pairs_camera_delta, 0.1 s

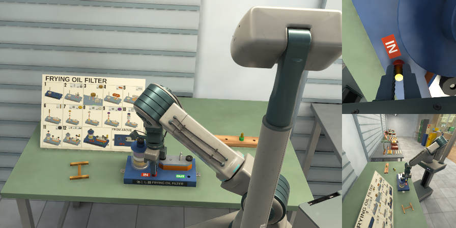R -66 218 1515, -4 84 54, 27 -51 81, 11. Base. Camera 1060, 4 -84 -54

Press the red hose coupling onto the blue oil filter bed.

position x=-1 y=+19 z=+12 rotation rx=-0.1 ry=+0.1 rz=-0.1 grip=-11 | base forward=+0 left=+0 turn_left=+0.0
